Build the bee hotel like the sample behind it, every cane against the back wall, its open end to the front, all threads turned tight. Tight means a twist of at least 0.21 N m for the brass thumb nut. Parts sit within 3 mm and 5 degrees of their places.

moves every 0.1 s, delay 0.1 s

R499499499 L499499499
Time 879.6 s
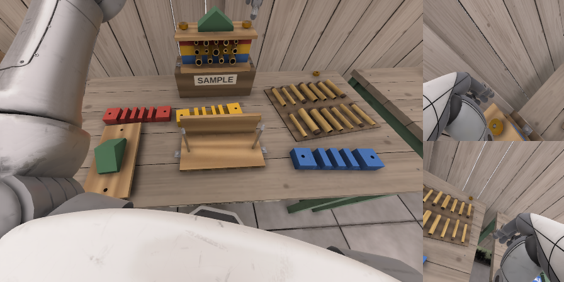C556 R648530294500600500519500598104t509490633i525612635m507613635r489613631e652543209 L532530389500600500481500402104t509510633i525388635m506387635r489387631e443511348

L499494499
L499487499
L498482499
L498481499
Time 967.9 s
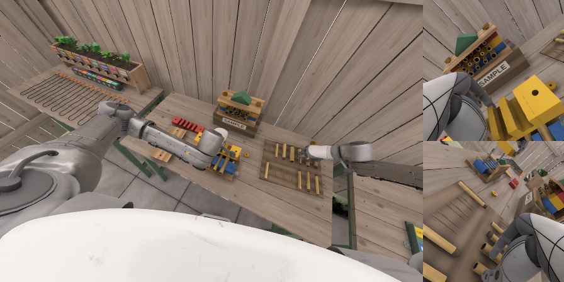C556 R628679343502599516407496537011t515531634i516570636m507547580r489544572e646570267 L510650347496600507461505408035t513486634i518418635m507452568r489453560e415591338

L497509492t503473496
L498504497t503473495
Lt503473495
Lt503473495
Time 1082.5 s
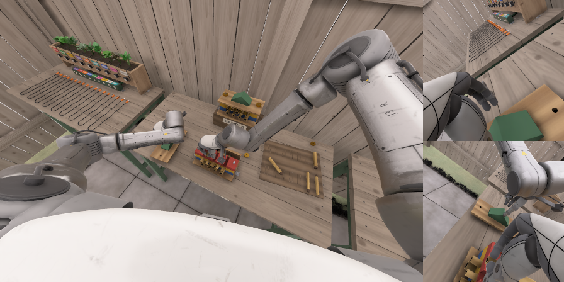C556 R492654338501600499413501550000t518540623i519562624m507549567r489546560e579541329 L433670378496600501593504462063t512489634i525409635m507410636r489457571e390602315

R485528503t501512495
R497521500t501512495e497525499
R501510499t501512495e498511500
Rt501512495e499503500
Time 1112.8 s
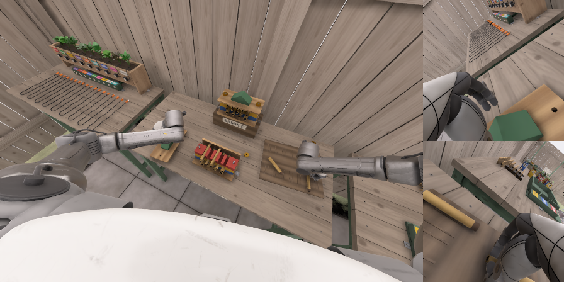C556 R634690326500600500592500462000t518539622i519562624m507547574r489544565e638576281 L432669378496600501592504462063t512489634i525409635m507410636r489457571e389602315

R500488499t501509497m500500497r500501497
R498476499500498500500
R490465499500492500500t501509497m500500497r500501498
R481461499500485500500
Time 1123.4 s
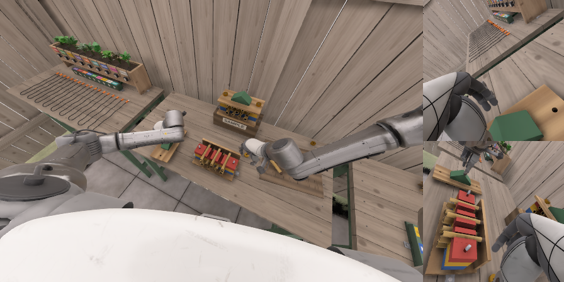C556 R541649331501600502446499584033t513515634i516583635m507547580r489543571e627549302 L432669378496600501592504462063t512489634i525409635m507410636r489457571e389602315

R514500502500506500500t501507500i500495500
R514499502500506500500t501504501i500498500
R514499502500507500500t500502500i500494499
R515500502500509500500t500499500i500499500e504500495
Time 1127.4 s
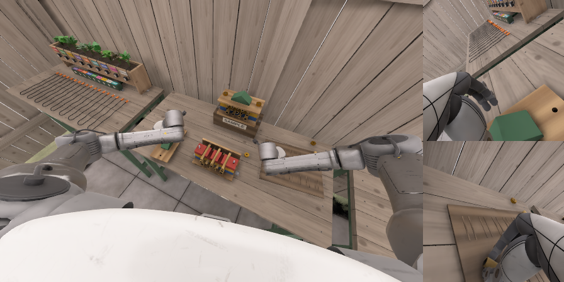C556 R587687348504600502591496541005t516535634i517565636m507547581r489543572e620584298 L432669378496600501592504462063t512489634i525409635m507410636r489457571e389602315

Rt502520493i503482493r500500497
Rt502520493i503482493m500500497r500500497
Rt501520493m500500497r500500497
Rt501520493m500500497r500500497
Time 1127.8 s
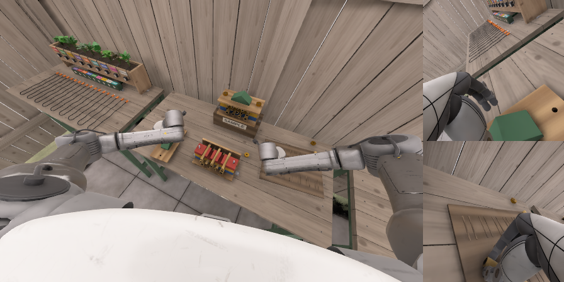C556 R587687348504600502591496541003t516536634i517563634m507547577r489543568e620584298 L432669378496600501592504462063t512489634i525409635m507410636r489457571e389602315

Rt501519493m500500497r500500497
R500497499t501519493m500500497r500501497
R500488499t501519493m500500497r500501497
R499477499500499500500t501519493m500500497r500501497
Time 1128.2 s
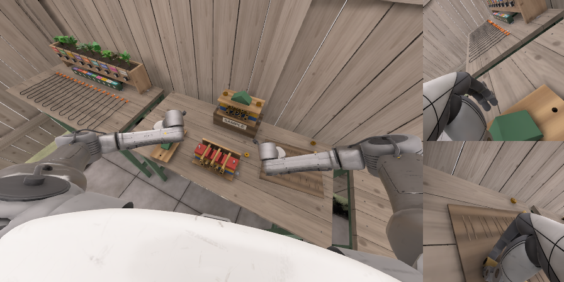C556 R586686348504600502591496541003t516537634i517564634m507547573r489544564e620584298 L432669378496600501592504462063t512489634i525409635m507410636r489457571e389602315

R495465496500492500500t501519493m500500497e511476501
R490459492500484500500t501519493m500500497r500501498e514470500
R484466488500477500500t501519493m500501498e514472498
R481479486499472500500t501519493r500502499e512480496
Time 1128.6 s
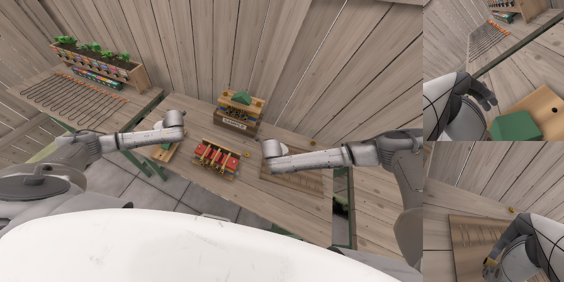C556 R584674347504600503586495551003t516537634i517564634m507547569r489545561e625576297 L432669378496600501593504462063t512489634i525409635m507410636r489457571e389602315

R480486486499469500500t501519493e511483495
R479487485500468501500t501519493e510484494
R479487485500468501500t501519493e510483494
R479486485500468500500t501519493e510483494
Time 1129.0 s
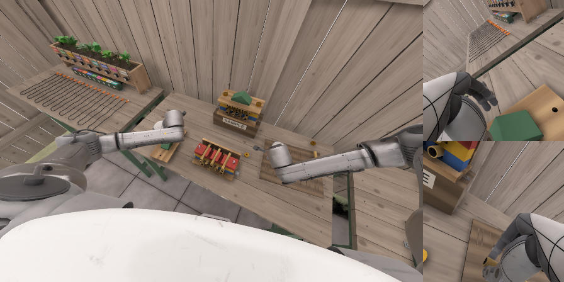C556 R576666342503600504557495582003t516537634i517564634m507548568r489547560e630568296 L432669378496600501593504462063t512489634i525409635m507410636r489457571e389602315

R479486485500468500500t501519493e509483494
R479486485499468501500t501519493e509480494
R480487485499469501500t501519493
R479487485500469501500t501519493e512489487
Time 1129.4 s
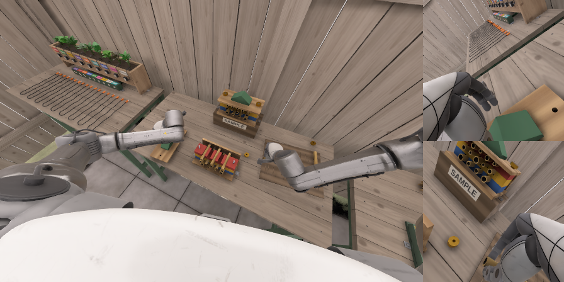C556 R567661336501600504515495599003t516537634i517564634m507548568r489547560e633561293 L432669378496600501593504462063t512489634i525409635m507410636r489457571e389602315

R477487486500468501500t501519493e509491489
R473487486500468501500t501519493e502487499
R464487489500468501500t501519493
R453489493499469501500t501519493
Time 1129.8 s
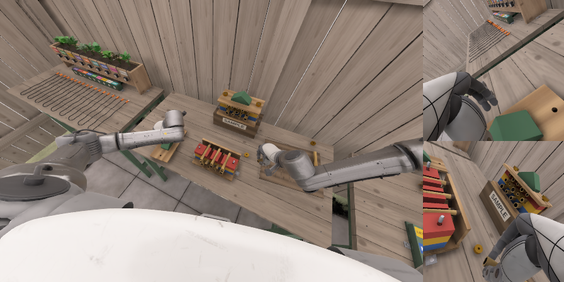C556 R557656331499600505471495596003t516537634i517564634m507548568r489547560e636556291 L432669379496600501592504462063t512489634i525409635m507410636r489457571e389602315

R443492499499472500500t501519493e471492536
R436494503500475500500t501519493e458494545
R433496506500480501500t501519493e450498546
R433498508500483501500t501519493e448499542
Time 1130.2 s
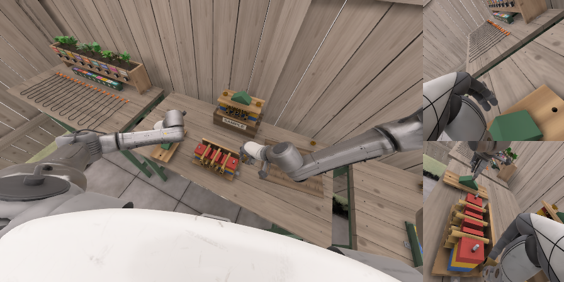C556 R535652330498600504435496576003t516537634i517564634m507548568r489547560e625552304 L432669378496600501592504462063t512489634i525409635m507410636r489457571e389602315

R434499508500485500500t500519493e444501538
R435499507500485500500t500519493e443500533
R440506507500486501500t500519493e446506526
R449513507500488501500t500519493
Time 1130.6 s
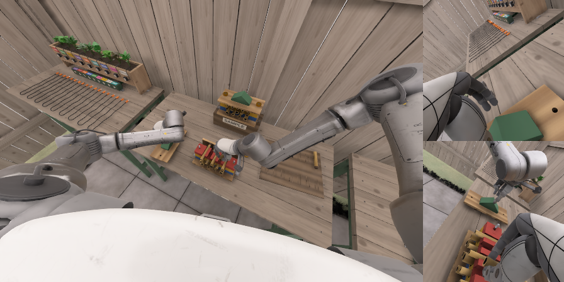C556 R508652333497600502419497559003t516537634i517564634m507548568r489547560e602552320 L432669378496600501593504462063t512489634i525409635m507410636r489457571e389602315

R469521503500493501500t500519493
R487522500500497501500t500519493
R499515499t500519493
R502505499t500519493
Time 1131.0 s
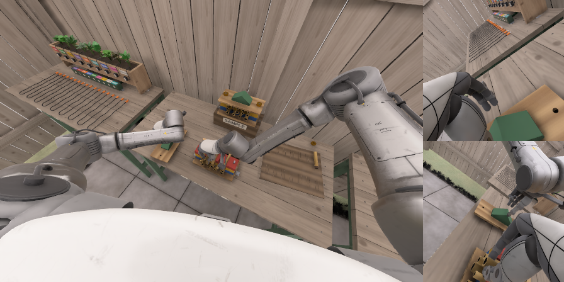C556 R493660335497600501413497549003t516537634i517564634m507548568r489547560e589558325 L433669378496600501593504462063t512489634i525409635m507410636r489457571e390602315

Rt500519493
R501499499501500500500t500519493
Rt500519493
R501500499500500500500t500519493
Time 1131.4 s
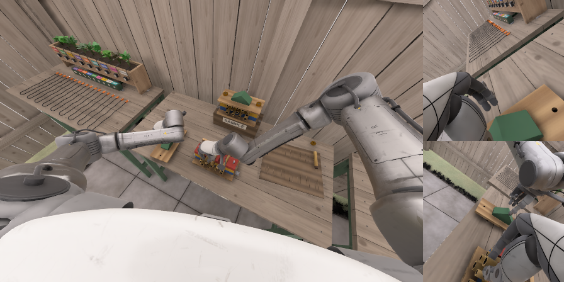C556 R493661335496600502413496549003t516537634i517564634m507548568r489547560e588560325 L432669378496600501592504462063t512489634i525409635m507410636r489457571e389602315

R501501501497499502500t500519493
R502502502495499503500t500519493
R503507502495499503500t500519493
R503511501t500519493
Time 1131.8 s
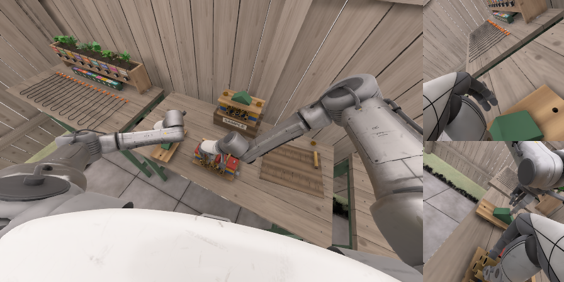C556 R493662336494600498413496548003t516537634i517564634m507548568r489547560e590561324 L433669378496600501593504462063t512489634i525409635m507410636r489457571e390602315

R503510503t500519493
R503506505t500515495i502486495
R503503503t500505499i501495499
R502500501500500500500t500499500i500501500
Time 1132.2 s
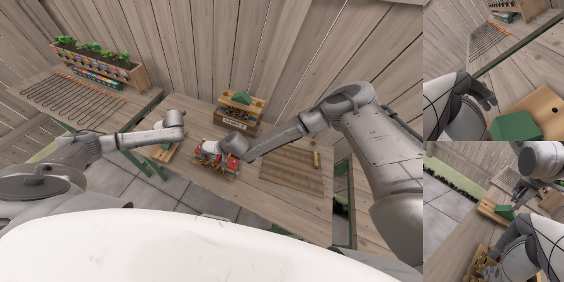C556 R494666337493600495412496548003t516537634i517564635m507548568r489547560e591565323 L433669378496600501593504462063t512489634i525409635m507410636r489457571e389602315

hold
Rt500499500
Ri500501500
hold
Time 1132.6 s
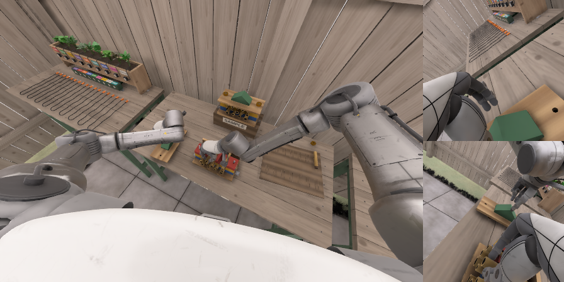C556 R494666338493600495412496548006t516535634i517565635m507548568r489547560e591565323 L433669378496600501593504462063t512489634i525409635m507410636r489457571e389602315

hold
Rt500499500m500500502r500499503
R501498498t500498500i500502500m500497505r500499505
R500489498i499502500m499499507r500499506
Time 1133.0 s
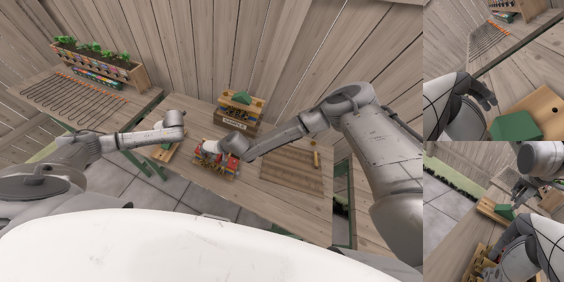C556 R494666338493600495412496548007t516534634i517566635m507548569r489547561e591565323 L433669378496600501593504462063t512489634i525409635m507410636r489457571e389602315

R502479497500501500500m499500504r500499506
R512473494500506500500m500500503r500499505e511476500
R525473492500511500500m500500502r500498504e524477494
R543481494500518500500r500499503e540488484
